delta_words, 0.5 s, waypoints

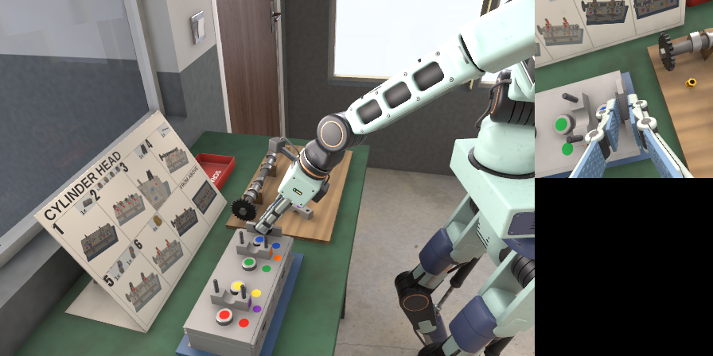R -35 582 694, -52 84 17, 31 0 95, 14. Base. Camera 688, -3 56 83, 100 6 0

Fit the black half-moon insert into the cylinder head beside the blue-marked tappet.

R down 3 away 1 tipaway 0 open 15 B500500500
